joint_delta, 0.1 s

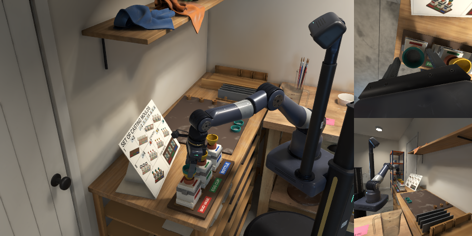R joints -85 59 28 -5 83 26, 135 668 186, 10 16 -98, 86 -50 1, 74. Torso joints 511. Base. Camera -743 1324 1050, 72 -49 -50, -57 -82 -1

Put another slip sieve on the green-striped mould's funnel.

R500498495500507499500
